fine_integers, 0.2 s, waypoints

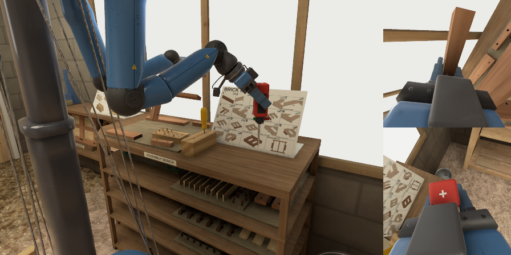R 440 -347 285, 49 -50 -71, -71 -70 1, 46. L 646 254 336, 82 41 -39, -40 -8 -92, 22. Base. Camera -261 -782 455, 63 72 -30, 74 -67 -3
43989,-34717,28503,24574,-10257,9998,4613,64595,25368,33574,-16661,11590,-6424,2210,0,0,0

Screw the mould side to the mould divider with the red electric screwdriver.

43854,-34663,28625,24619,-10182,10027,3651,65361,19923,27380,-9487,13343,-4984,0,8,-22,-4
